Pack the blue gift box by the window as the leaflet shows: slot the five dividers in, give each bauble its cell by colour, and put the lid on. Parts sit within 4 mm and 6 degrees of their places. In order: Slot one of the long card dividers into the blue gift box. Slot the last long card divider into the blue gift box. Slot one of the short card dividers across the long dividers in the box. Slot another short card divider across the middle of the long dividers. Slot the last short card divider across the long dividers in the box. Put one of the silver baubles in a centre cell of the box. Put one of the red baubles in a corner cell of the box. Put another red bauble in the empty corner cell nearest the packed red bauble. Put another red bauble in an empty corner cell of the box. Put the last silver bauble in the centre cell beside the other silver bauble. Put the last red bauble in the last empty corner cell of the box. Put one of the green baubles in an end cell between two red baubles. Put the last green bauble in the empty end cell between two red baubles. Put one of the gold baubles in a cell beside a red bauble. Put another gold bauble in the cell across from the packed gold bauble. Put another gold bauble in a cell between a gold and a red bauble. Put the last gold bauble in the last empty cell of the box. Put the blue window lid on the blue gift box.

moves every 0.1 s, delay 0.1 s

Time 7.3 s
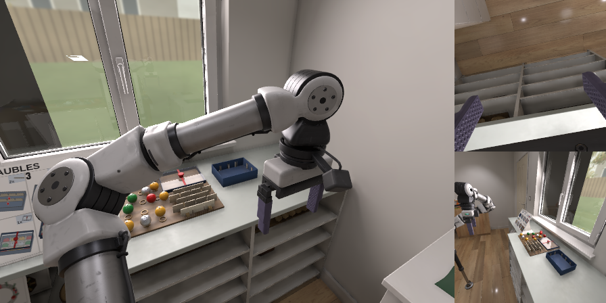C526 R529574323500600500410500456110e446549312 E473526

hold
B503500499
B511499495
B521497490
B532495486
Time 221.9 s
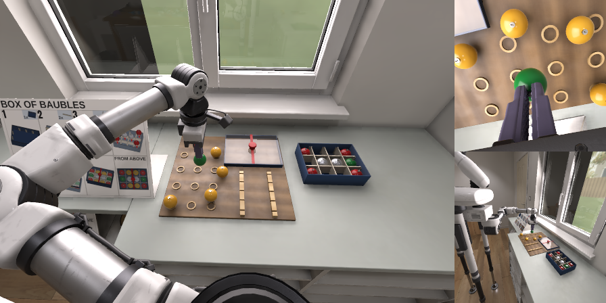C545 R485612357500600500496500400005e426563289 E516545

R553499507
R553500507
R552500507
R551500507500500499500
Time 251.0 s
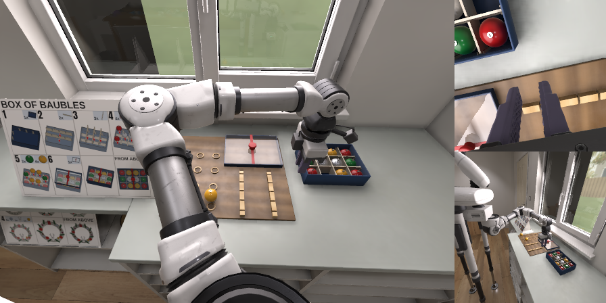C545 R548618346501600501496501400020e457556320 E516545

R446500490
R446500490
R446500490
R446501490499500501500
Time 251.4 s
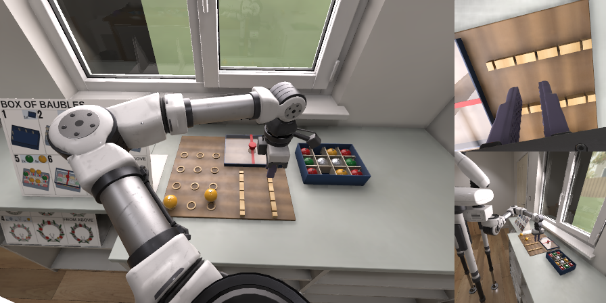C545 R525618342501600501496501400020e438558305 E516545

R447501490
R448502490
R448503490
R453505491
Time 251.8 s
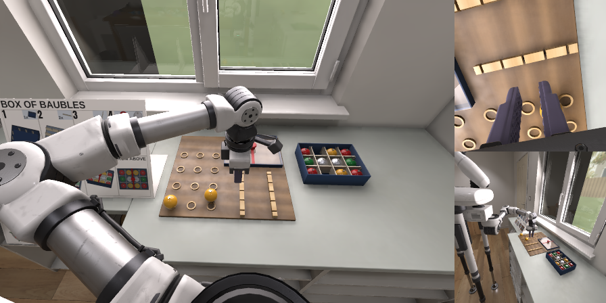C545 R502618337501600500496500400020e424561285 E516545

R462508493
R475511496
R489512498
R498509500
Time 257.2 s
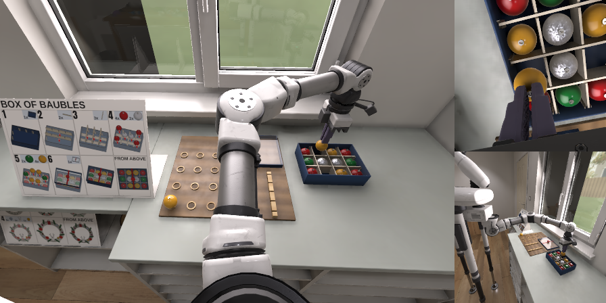C545 R584623380501600500496500400005e505565336 E516545

R500519500
R500514500
R500509500
hold
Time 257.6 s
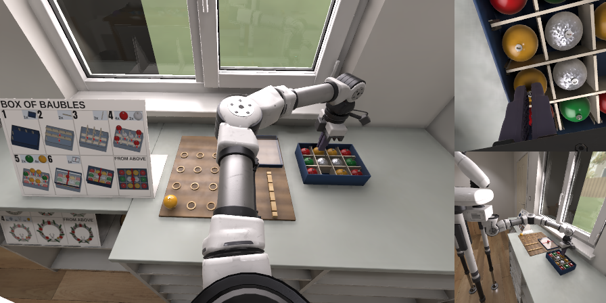C545 R584630380501600500496500400005e504568336 E516545

R500501500
R500500500
hold
R500500500500500500510
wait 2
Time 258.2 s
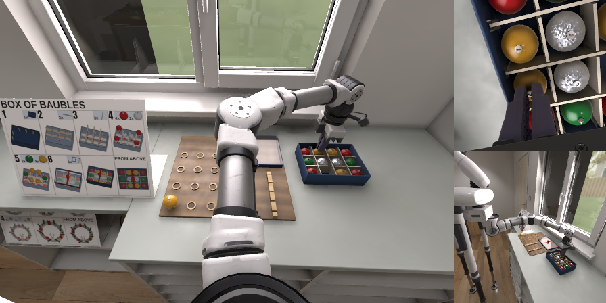C545 R584630380501600500496500400006e504568336 E516545

hold
R500498500
R499490500
R497482499500500500505
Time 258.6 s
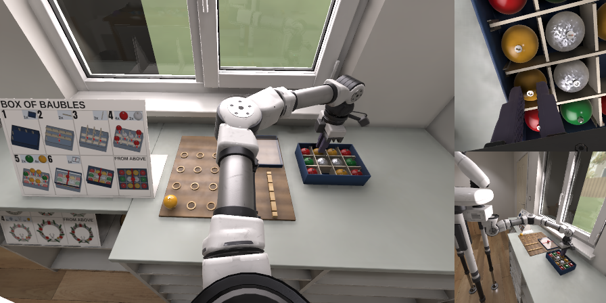C545 R584629380501600500496500400015e504567336 E516545

R485476494
R470474488
R458480483
R452488480
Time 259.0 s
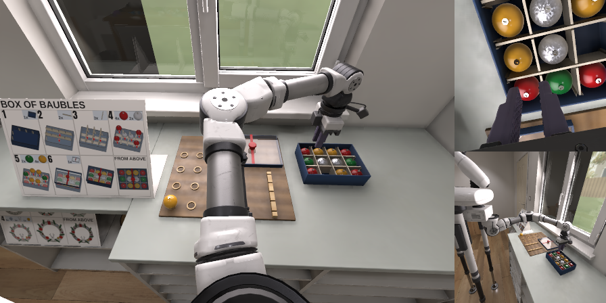C545 R572619375501600500496501400020e491561334 E516545

R449494479499500500500
R448497479
R448499479
R448500479
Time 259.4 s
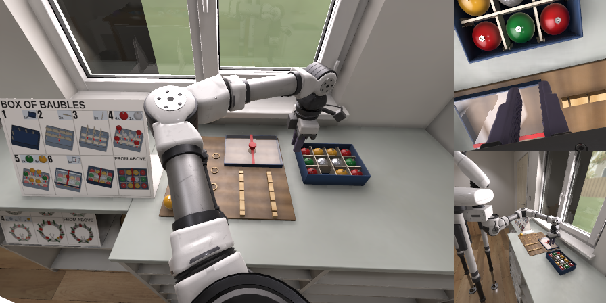C545 R550617366501600500496500400020e468558327 E516545

R448501479
R449501479
R449500479
R448500479e457504465
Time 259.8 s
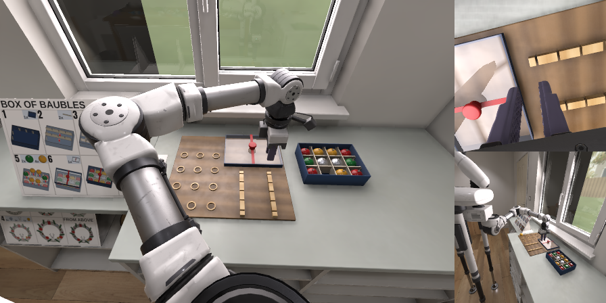C545 R528617357501600500496500400020e448557314 E516545

R448500479
R448500479
R448500479
R449500479
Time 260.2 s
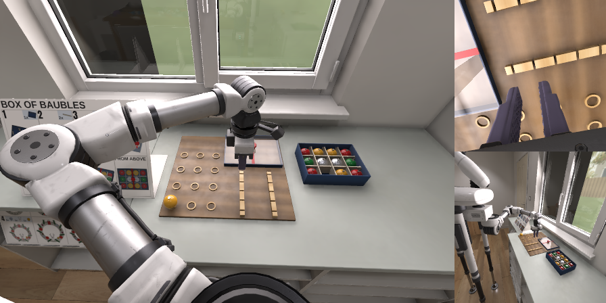C545 R508618349501600500496500400020e435558301 E516545

R449500479
R448501479
R448501479
R449501479
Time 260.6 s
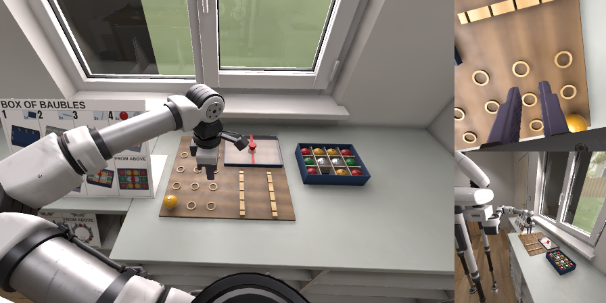C545 R483618339501600500496500400020e420561274 E516545

R450502480
R452503480
R460506483
R469509487
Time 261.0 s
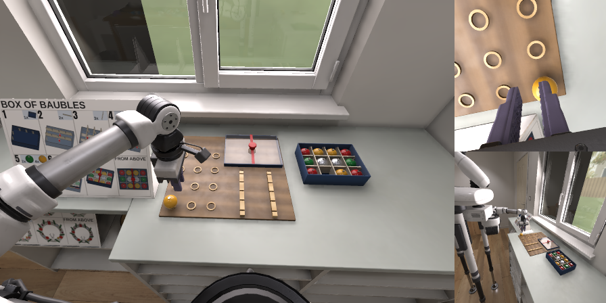C545 R463619331501600500496500400020e415565254 E516545

R482511493
R494511498
R500507500
hold
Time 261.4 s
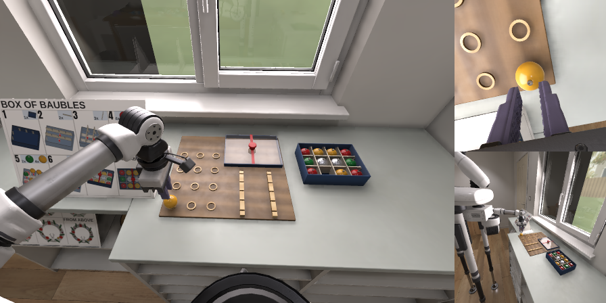C545 R458623329501600500496500400020e414567250 E516545

R500500500
hold
R500501500500500500495
R500505500
R499509500
R499511500
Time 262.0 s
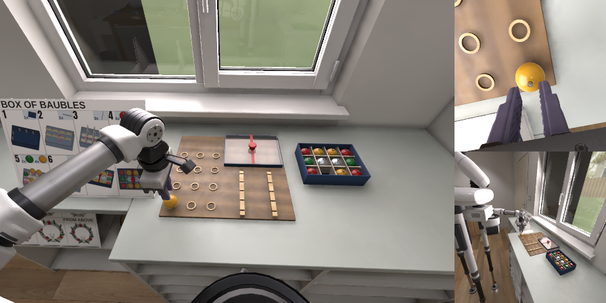C545 R458625329501600500496500400020e414568250 E516545

R500511500
R500510500
R500507500
R500504500
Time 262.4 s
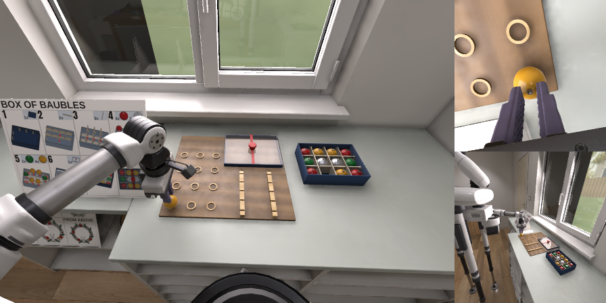C545 R458629329501600500496500400015e414570250 E516545

hold
hold
R500500500500500500492
hold
hold
